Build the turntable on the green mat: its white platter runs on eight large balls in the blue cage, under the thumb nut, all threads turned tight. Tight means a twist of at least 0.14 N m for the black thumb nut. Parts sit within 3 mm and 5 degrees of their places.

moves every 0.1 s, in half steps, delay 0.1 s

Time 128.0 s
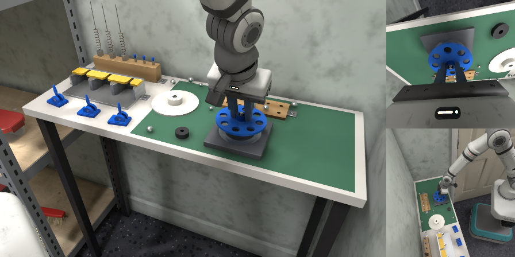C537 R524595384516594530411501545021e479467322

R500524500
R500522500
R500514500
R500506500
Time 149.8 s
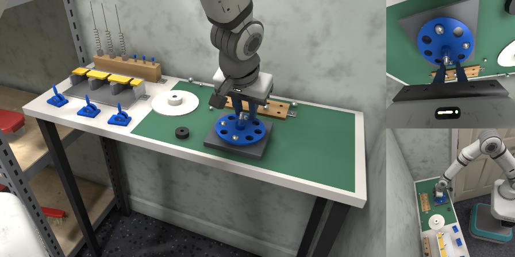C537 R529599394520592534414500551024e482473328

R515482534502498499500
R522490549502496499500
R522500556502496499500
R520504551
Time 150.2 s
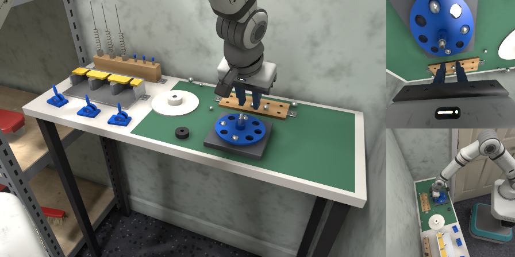C537 R533597403520592535413500549024e483476331

R516504539502498499500
R512504524
R507502515
R503500507
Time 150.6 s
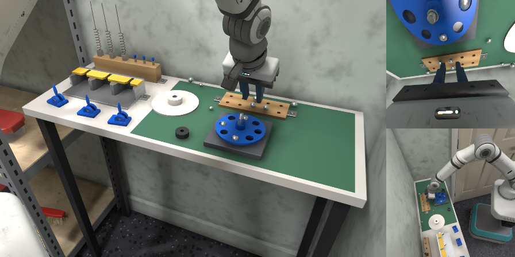C537 R535598409520591536413500549024e484480334

hold
R500500500
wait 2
R501506502
R502516506
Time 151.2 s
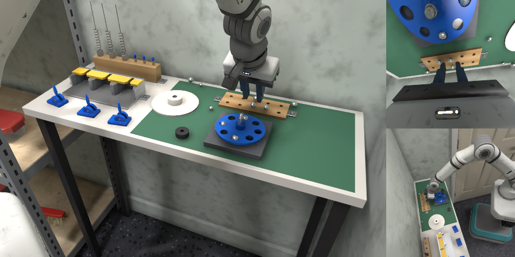C537 R535598410520591536413500549024e484480335

R506526511
R506530513
R505524509
R501512504
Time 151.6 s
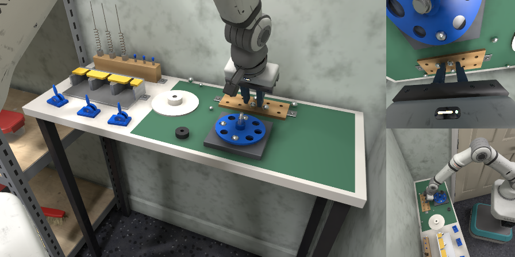C537 R536604412520591536413500549024e486484337

R501502502
hold
R500500500500500500476
hold
hold
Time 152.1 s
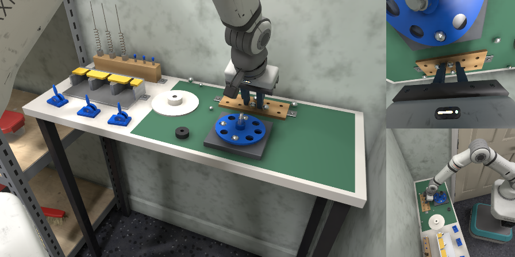C537 R536604412520591536413500549024e486485338

hold
hold
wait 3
R499496498
R498490494
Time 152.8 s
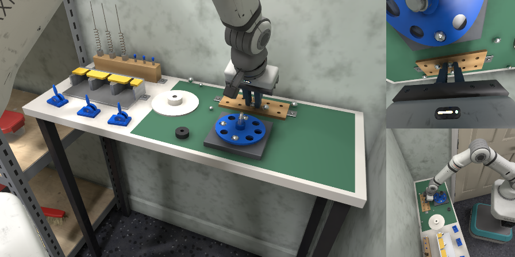C537 R536604412520591536413500549014e486485338

R497476477500496500500
R495464455500492500500
R492462432498488501500
R489470419497486503500
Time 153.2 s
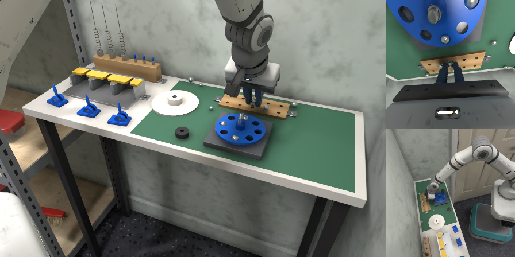C537 R536599406519591537411500546014e485478331

R491484422497486503500
R494496435498490501500
R495510455497494500500
R497516471499496498500
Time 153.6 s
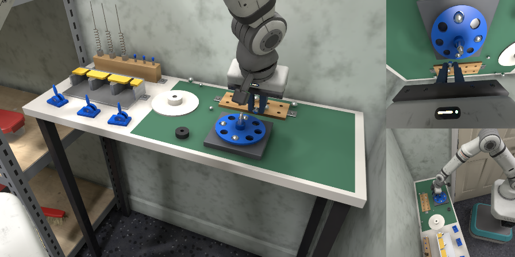C537 R534596392515592537408500538014e485472324

R499516486
R499512493
R499508498
hold
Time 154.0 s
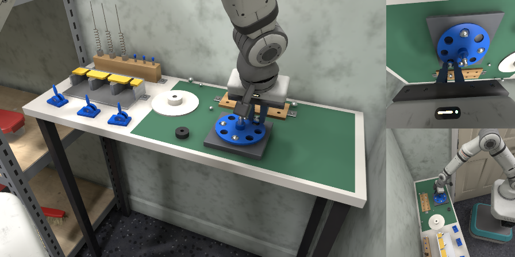C537 R534599389515592537407500537014e486473324

hold
hold
R500500500500500500510
hold
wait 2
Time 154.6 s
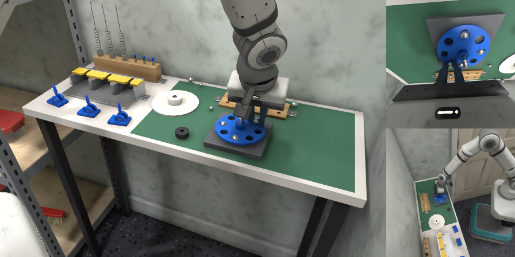C537 R534600389515592536407500537020e487473324

hold
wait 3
R498496501
R502490506500502500500
R512484524500510500500
